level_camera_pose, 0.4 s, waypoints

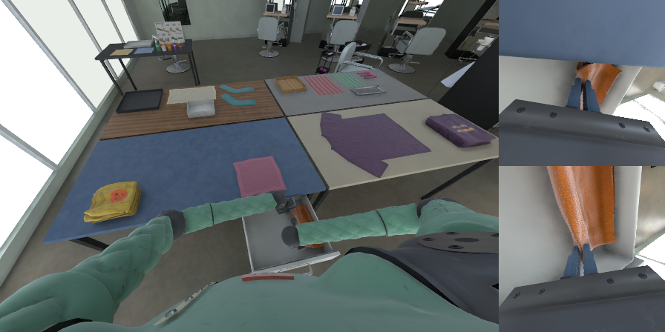R 288 941 249, 51 86 10, 84 -52 18, 8. L 248 942 429, 50 86 10, 84 -51 18, 6. Base. Head -12 50. Camera 1671, 0 77 64, 100 0 0
R572735312551586510584448518008 L562735357550586510584449518006 B500500500 E500500

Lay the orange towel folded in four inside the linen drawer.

R566739311546588509586453518005 L556739356546588510586453518004
